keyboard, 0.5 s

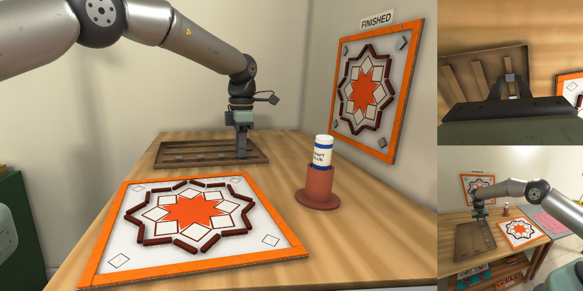R 61 219 670, 0 100 0, 9 0 -100, 31. Base. Camera 1024, 0 29 96, 100 1 0

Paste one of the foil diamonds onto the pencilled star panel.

> f1 x4
